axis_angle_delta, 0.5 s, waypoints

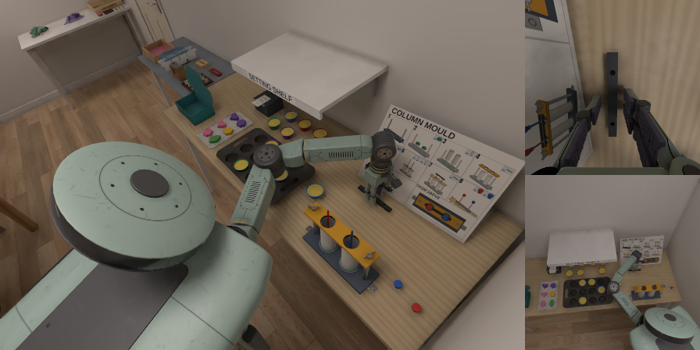R 747 -220 853, -1 0 -100, -92 40 0, 36. Base. Camera 49 -368 1764, 49 48 -73, 54 -82 -18

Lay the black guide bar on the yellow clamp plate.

position: 0.0 0.0 -1.0; gripper: 0.0
base: 0.0 0.0 0.0
